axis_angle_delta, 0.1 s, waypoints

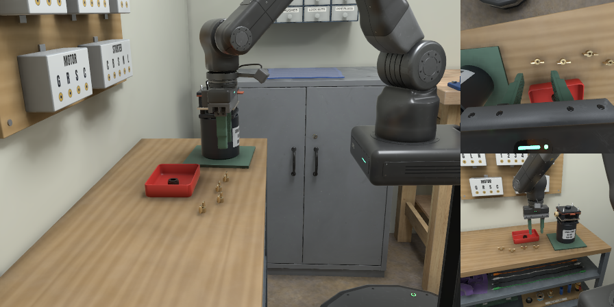R 508 160 98, 0 0 -100, 11 99 0, 44. Camera 439 1137 370, 6 -95 -30, -100 -5 -3

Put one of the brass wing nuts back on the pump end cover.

position: 0.0 0.1 -3.1; rotation: 0.48 -0.22 0.85 0.8
